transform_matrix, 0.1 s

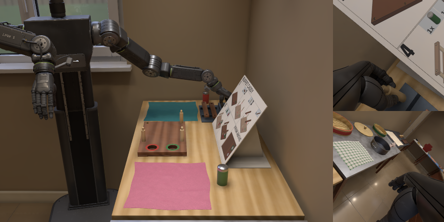R 571 13 328, 0 0 -100, 100 0 0, 81, tips 13 -10 103, 18 89 104, 3 90 105, -11 90 102, -24 88 86. L 80 792 67, 3 7 -100, -44 -89 -7, 12, tips 13 -26 105, 20 -49 106, 6 -51 105, -8 -34 54, -18 -33 49. Base. Camera 1558 218 700, -91 15 -38, 18 98 -2
right matrix: 0.000 1.000 -0.002 0.571 1.000 0.000 -0.002 0.013 -0.002 -0.002 -1.000 0.328; gripper: 0.081; thumb: 0.013 -0.010 0.103; index: 0.018 0.089 0.104; middle: 0.003 0.090 0.105; ring: -0.011 0.090 0.102; little: -0.024 0.088 0.086
left matrix: 0.896 -0.443 0.032 0.080 -0.445 -0.893 0.067 0.792 -0.001 -0.075 -0.997 0.067; gripper: 0.012; thumb: 0.013 -0.026 0.105; index: 0.020 -0.049 0.106; middle: 0.006 -0.051 0.105; ring: -0.008 -0.034 0.054; little: -0.018 -0.033 0.049
base: 0.000 0.000 0.000

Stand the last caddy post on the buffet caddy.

right matrix: 0.000 1.000 -0.002 0.571 1.000 0.000 -0.002 0.014 -0.002 -0.002 -1.000 0.328
left matrix: 0.896 -0.443 0.032 0.079 -0.444 -0.893 0.067 0.792 -0.001 -0.075 -0.997 0.071; gripper: 0.000; thumb: 0.014 -0.033 0.103; index: 0.020 -0.046 0.105; middle: 0.005 -0.049 0.104; ring: -0.008 -0.034 0.053; little: -0.018 -0.033 0.047
